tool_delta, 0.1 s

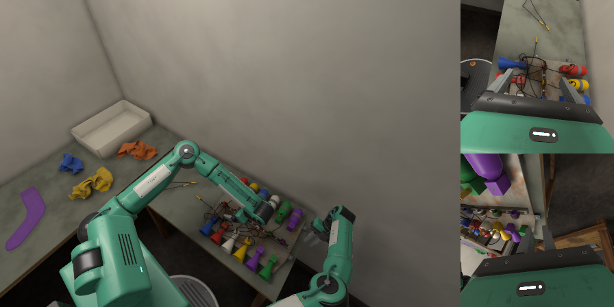R 381 1040 366, -48 85 -21, 78 32 -54, 22. L 33 948 488, -50 73 47, 64 -6 76, 100. Base. Camera 1145, 1 76 66, 100 -1 0

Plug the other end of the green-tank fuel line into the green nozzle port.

R500500500 L490485530503502506500 B500500500
